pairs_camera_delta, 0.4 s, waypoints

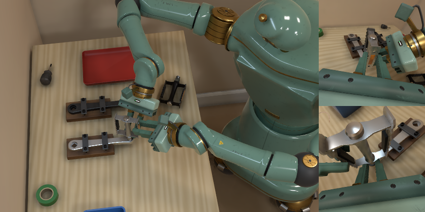R -87 81 1628, -27 94 22, -92 -32 24, 17. L -58 64 1565, -81 -12 58, 46 -73 50, 23. Camera 2216, -2 -58 -81

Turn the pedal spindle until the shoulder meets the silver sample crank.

R: position x=+5 y=+6 z=-5 rotation rx=-0.1 ry=+20.7 rz=+30.6 grip=-9 | L: position x=-18 y=+16 z=-9 rotation rx=+0.5 ry=+7.6 rz=+10.7 grip=-2
